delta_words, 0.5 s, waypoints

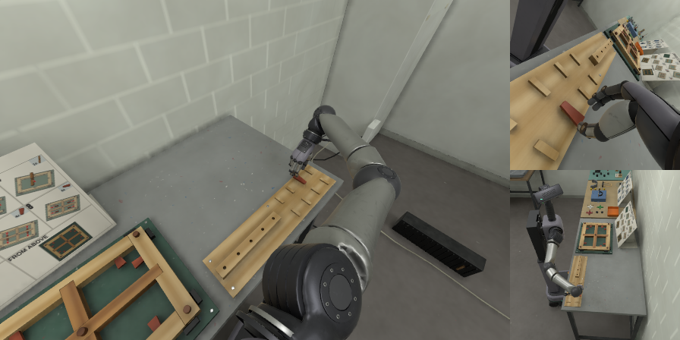R 159 540 480, 0 100 0, -73 0 -69, 31, tips 13 18 104, 20 61 105, 6 61 106, -9 34 56. Base. Head -56 48. Camera 589, 0 74 67, 100 0 0

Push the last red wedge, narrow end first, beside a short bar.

R left 2 down 33 close 1t500500500i500500500r500500500 B500500500
